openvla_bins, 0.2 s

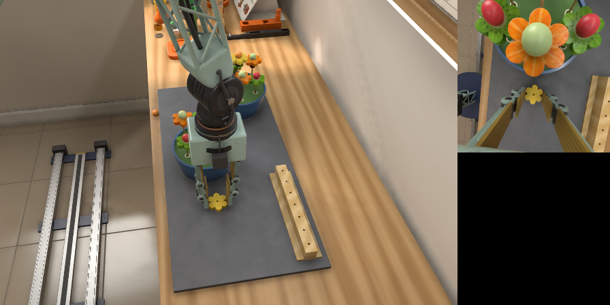R -29 112 1028, -1 70 71, 99 -11 12, 46. Camera 1648, 1 -70 -71

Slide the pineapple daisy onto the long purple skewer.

128 128 128 128 128 128 64
